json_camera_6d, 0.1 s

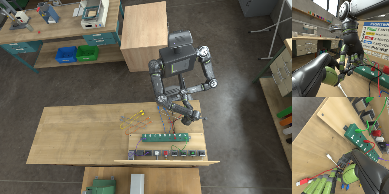R 360 189 1422, -9 -29 95, -22 94 26, 23, tips 15 28 125, 23 66 125, 6 66 125, -10 40 66, -21 39 59. L 367 176 1432, -21 96 21, -71 -29 64, 0, tips 15 -35 124, 16 -55 125, 7 -45 63, -10 -43 56, -22 -42 51. Base. Camera 1492, -15 -43 -89
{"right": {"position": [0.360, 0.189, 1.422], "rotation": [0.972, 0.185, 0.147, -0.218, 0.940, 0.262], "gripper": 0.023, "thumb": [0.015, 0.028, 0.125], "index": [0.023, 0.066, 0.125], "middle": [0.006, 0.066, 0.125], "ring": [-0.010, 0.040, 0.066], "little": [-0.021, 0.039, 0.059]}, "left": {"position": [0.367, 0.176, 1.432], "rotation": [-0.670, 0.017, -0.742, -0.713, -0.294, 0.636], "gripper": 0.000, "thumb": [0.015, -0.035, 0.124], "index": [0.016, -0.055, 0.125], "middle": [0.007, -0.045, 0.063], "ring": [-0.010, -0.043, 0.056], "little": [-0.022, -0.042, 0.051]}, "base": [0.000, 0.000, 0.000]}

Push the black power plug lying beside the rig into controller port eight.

{"right": {"position": [0.361, 0.188, 1.421], "rotation": [0.972, 0.184, 0.147, -0.218, 0.940, 0.262], "gripper": 0.014, "thumb": [0.015, 0.033, 0.125], "index": [0.023, 0.062, 0.125], "middle": [0.006, 0.061, 0.125], "ring": [-0.010, 0.040, 0.066], "little": [-0.021, 0.039, 0.059]}, "left": {"position": [0.367, 0.176, 1.432], "rotation": [-0.670, 0.017, -0.742, -0.713, -0.295, 0.637], "gripper": 0.000, "thumb": [0.017, -0.048, 0.120], "index": [0.018, -0.043, 0.120], "middle": [0.007, -0.045, 0.063], "ring": [-0.010, -0.042, 0.056], "little": [-0.021, -0.041, 0.051]}, "base": [0.000, 0.000, 0.000]}
